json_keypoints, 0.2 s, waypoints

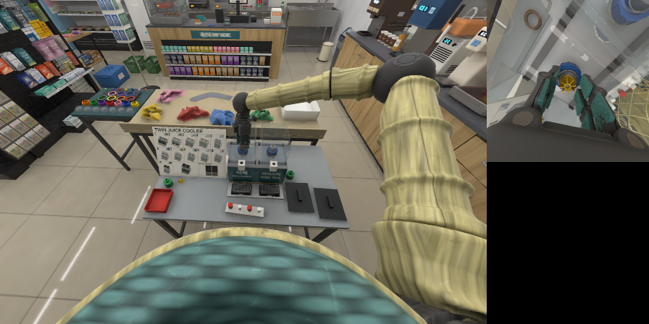R 749 20 248, 0 0 -100, -93 -36 -1, 38. Base. Head 1 50. Camera 127 1 844, 64 2 -77, 3 -100 0
{"arm": {"points": [748.7, 19.2, 367.7, 776.2, 30.1, 247.9, 722.2, 9.4, 247.6]}, "base": [0.0, 0.0, 0.000], "head": [0.025, 0.880]}

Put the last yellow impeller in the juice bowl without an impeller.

{"arm": {"points": [748.5, 19.8, 378.2, 775.7, 30.8, 258.4, 721.8, 10.1, 258.1]}}
